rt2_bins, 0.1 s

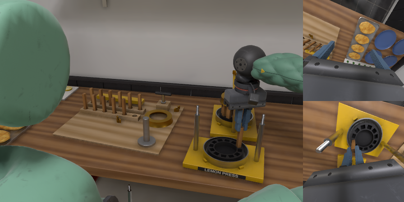R 645 -397 119, 0 0 -100, -31 95 0, 11. L 697 375 317, 0 0 -100, 0 100 0, 110. Camera -158 -247 582, 89 14 -43, 15 -99 -2

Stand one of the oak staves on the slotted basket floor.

0 128 128 127 128 128 128 255 128 128 128 128 128 128 0
